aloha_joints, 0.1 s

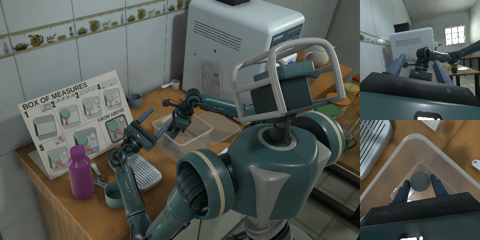R joints 65 14 -65 83 -116 80 -4, 531 37 57, 19 35 -92, 90 -43 2, 53. L joints 11 18 2 107 -57 62 -90, 454 133 226, 26 -88 39, -85 -40 -33, 72. Torso joints 330. Base. Camera -424 603 956, 68 -44 -59, -50 -86 6
[0.192, 0.322, 0.038, 1.873, -0.996, 1.081, -1.579, 0.65, 1.140, 0.236, -1.139, 1.442, -2.030, 1.397, -0.077, 0.48, 0.330, 0.000, 0.000, 0.000]

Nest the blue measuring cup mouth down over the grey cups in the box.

[0.191, 0.322, 0.038, 1.873, -0.996, 1.081, -1.579, 0.65, 1.187, 0.232, -1.119, 1.453, -1.998, 1.444, -0.061, 0.48, 0.330, 0.000, 0.000, 0.000]
